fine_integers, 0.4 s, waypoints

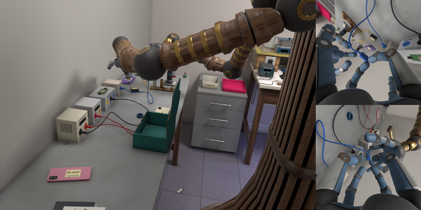R 635 -433 1019, 47 80 -38, 61 2 79, 35, tips 0 -27 179, 27 0 179, 0 27 178, -28 0 179. L 692 -390 998, 3 -77 -64, -2 64 -77, 1, tips 0 12 164, 124 0 173, 0 -9 160, -124 0 173. Base. Camera 329 1040 1465, 13 -90 -42, -98 -17 5
63459,-43269,101948,-13280,-22366,-17479,3500,0,-2721,17860,2728,27,17896,-35,2740,17848,-2769,44,17915,69208,-39008,99834,-497,28325,-13278,129,0,1238,16362,12355,2,17302,-9,-851,16014,-12399,18,17276,0,0,0

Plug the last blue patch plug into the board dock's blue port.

64789,-40242,100595,-13444,-22257,-17430,3480,0,-2760,17938,2722,26,17900,-32,2708,17834,-2790,59,17963,69204,-39004,99842,-500,28329,-13283,0,0,760,15973,12299,2,17357,-20,-683,15928,-12359,17,17297,6,2,-4
